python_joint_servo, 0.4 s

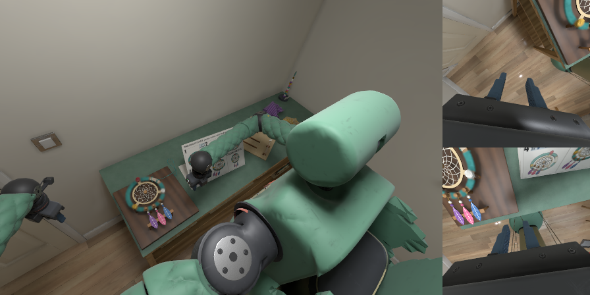R joints 59 25 -88 132 61 -100 104, 419 58 249, 0 0 -100, 0 -100 0, 28. L joints 100 87 -117 114 83 -73 -21, 585 595 286, 0 0 -100, -75 -66 0, 42. Torso joints 920. Base. Camera 62 371 1130, 43 -49 -76, -61 -78 16
right.servo_j([1.021, 0.428, -1.532, 2.310, 1.063, -1.754, 1.824])
right.gripper.move(0.028)
left.servo_j([1.741, 1.515, -2.046, 1.985, 1.450, -1.282, -0.363])
left.gripper.move(0.042)
torso.move(0.920)
base.move(0.000, 0.000, 0.000)

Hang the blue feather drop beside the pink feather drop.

finish()
